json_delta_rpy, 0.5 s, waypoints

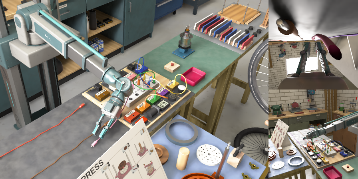R 738 -188 38, 18 -86 -48, 98 21 0, 20. Camera 1369 -743 960, -49 60 -63, 75 66 5

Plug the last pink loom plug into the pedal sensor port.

{"arm": {"position": {"x": 3.4, "y": -12.8, "z": -20.5}, "rotation": {"roll": -1.4, "pitch": -0.4, "yaw": -1.0}}}
